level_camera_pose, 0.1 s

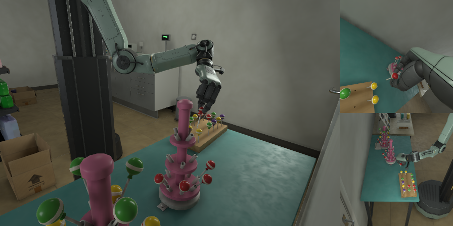R 134 233 691, -27 94 -22, 22 -17 -96, 10, tips 20 33 148, 21 73 150, 9 52 78, -14 50 69. Base. Camera 418, 1 35 94, 100 -3 0
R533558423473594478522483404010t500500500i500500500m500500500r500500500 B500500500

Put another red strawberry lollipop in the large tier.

R531559408468590471523478405000t501510498i501491497m500500499r500500499
